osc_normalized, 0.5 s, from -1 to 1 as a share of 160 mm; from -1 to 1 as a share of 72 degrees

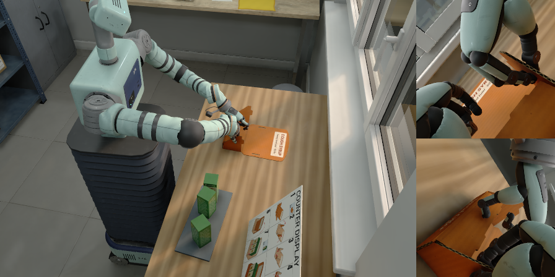R 476 39 64, 17 -3 -98, 14 99 0, 0, tips 13 32 103, 18 41 104, 4 41 105. L 483 115 56, 16 -5 -99, -95 26 -17, 29, tips 12 -11 90, 13 -70 91, 5 -37 63. Base. Camera 521 -1026 1161, -11 69 -71, 99 13 -2

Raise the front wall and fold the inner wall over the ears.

[-0.004, -0.003, 0.022, 0.000, 0.000, 0.000, 1.00, -0.026, -0.142, 0.097, 0.009, 0.077, 0.051, 0.002, 0.054, 0.032, 0.029, 0.006, -0.013, 0.004, -0.001, -0.070, 0.17, 0.004, 0.017, 0.008, 0.000, 0.000, 0.000, 0.000, 0.000, 0.000, 0.000, 0.000, 0.000]
